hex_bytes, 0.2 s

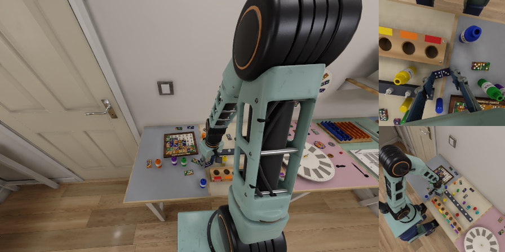R 100 626 343, 0 100 0, -88 0 -47, 47. Base. Head -3 45. Camera 1500, 0 71 71, 100 0 0

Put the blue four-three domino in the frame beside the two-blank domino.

801801740800800800AD2800800800800800
